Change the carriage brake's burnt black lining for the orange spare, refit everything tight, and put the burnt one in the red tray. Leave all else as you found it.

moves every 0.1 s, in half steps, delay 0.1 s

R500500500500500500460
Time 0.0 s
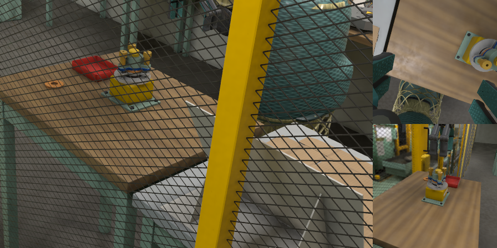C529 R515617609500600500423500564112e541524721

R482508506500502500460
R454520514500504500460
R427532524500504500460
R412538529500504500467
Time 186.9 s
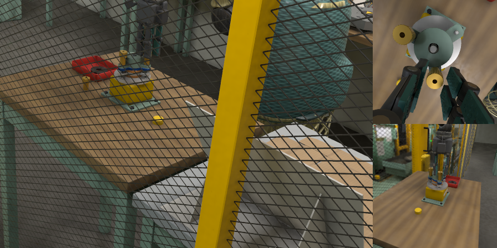C529 R487645625500600500536500593031e498535733

R500500500500380500500
R500500500500380500500e410558520
R500500500502382501500
R500500500502382501500e426560511
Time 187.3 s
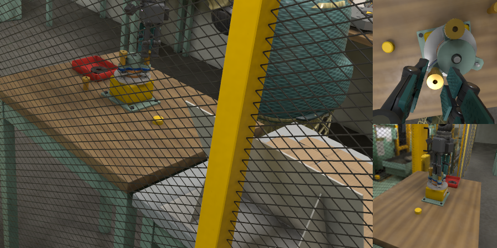C529 R487645625500600500450500586031e479547738

R501500498500384500500
R500500500501386498500e438558507
R502500501500386500500
R501502498500386500500e450554502
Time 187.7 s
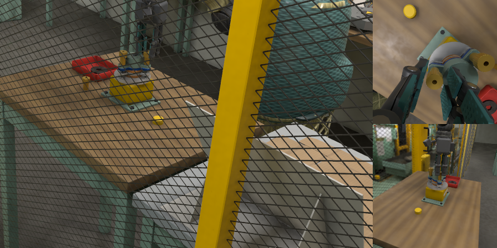C529 R486644625500600500401500517031e466559740

R501500498500388500500
R500500500502390501500e459550498
R502500501502390501500
R500502500500392500500e466546498
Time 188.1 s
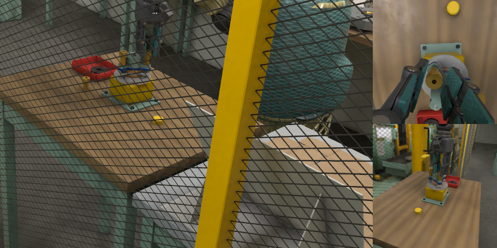C529 R486644625500600500421500438031e457570739

R501500498500392500500
R500500500500392500500e470546496
R501500498500390500500
R500502500500392500500e475542494
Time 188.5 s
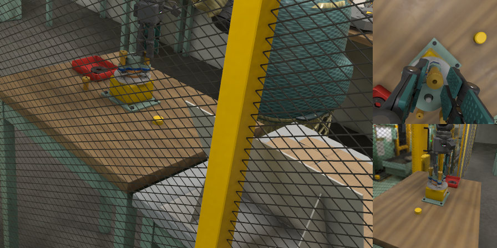C529 R486644625500600500491500400031e450579739

R502500501500408500469
R503500499500480500500
R501500498500562500500e512478503
R503498499500602500500
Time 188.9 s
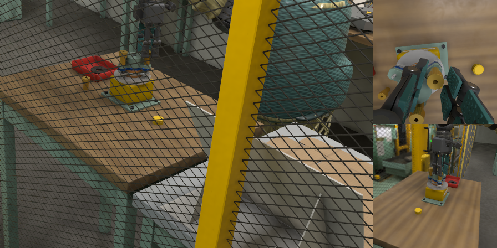C529 R486645625500600500526500404031e450581738

R502500501500608500500e523462505
R500498500500610500500
R501498498500610500500e527460505
R501500498500608500500
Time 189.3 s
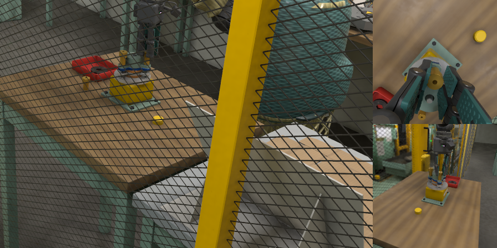C529 R486645625500600500449500414021e455572739

R501500498500610500500e534456502
R501500498500610500500
R501500498500612500500e542450500
R501500498500612500500e543450498
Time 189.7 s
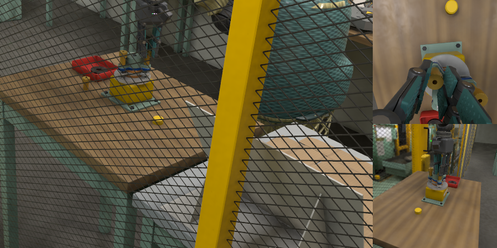C529 R486645625500600500402500479021e463562740

R501500498500614500500
R501500498500614500500e556446492
R501500498502616501500
R501500498502618501500e568444488
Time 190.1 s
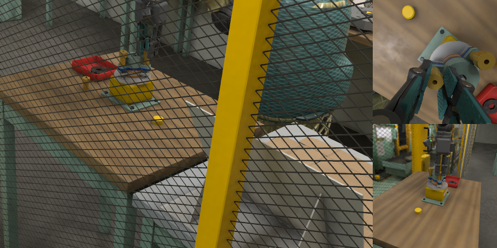C529 R486645625501600500420501560021e475550739

R503500499500620500500
R503500499500622500500e582442480
R503500499502620501500
R503500499502620501500e593448470
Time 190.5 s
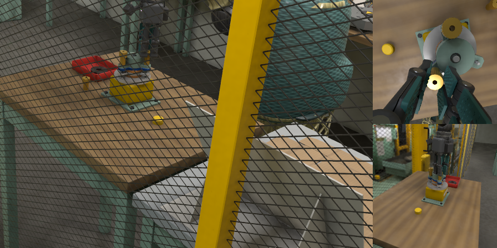C529 R486645625501600500497501600021e492538735

R503500499502618501500
R503500499500618500500e603458462
R503500499502618501500e605464458
R503500499502610501500
